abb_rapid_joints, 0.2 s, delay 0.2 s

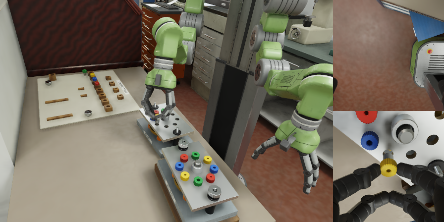R joints -35 12 36 75 134 129 41, 529 116 113, 27 20 -94, -60 80 0, 15, tips 18 -15 146, 18 16 146, -18 6 143, -18 -5 143. L joints 44 -21 72 63 116 153 162, 358 467 73, 0 0 -100, 0 -100 0, 126, tips 18 74 147, 18 -74 147, -18 -74 147, -18 74 147. Torso joints 759. Base. Camera 914 590 520, -57 -63 -53, -77 64 7
T_ROB_R: MoveAbsJ [-34.6,12.1,36.0,74.8,134.2,129.5,41.1], vmax, fine, tool0;
T_ROB_R: g_MoveTo 14.7;
T_ROB_R: Set_thumb [18.4,-14.7,145.7];
T_ROB_R: Set_index [18.4,16.0,146.2];
T_ROB_R: Set_middle [-18.4,5.6,142.6];
T_ROB_R: Set_ring [-18.4,-5.3,142.5];
T_ROB_L: MoveAbsJ [44.2,-21.1,72.3,63.5,115.7,152.9,161.5], vmax, fine, tool0;
T_ROB_L: g_MoveTo 126.1;
T_ROB_L: Set_thumb [18.4,74.0,146.6];
T_ROB_L: Set_index [18.4,-74.1,146.5];
T_ROB_L: Set_middle [-18.4,-74.1,146.5];
T_ROB_L: Set_ring [-18.4,74.1,146.5];
Set_torso [758.9];
Set_base [0.0,0.0,0.0];

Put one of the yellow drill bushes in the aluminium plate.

T_ROB_R: MoveAbsJ [-34.5,11.9,35.2,75.1,135.0,128.2,41.9], vmax, fine, tool0;
T_ROB_R: g_MoveTo 0.4;
T_ROB_R: Set_thumb [18.4,1.0,138.8];
T_ROB_R: Set_index [18.4,-8.8,134.4];
T_ROB_R: Set_middle [-18.4,-6.9,135.9];
T_ROB_R: Set_ring [-18.4,8.0,135.9];
Set_base [0.1,0.0,0.0];
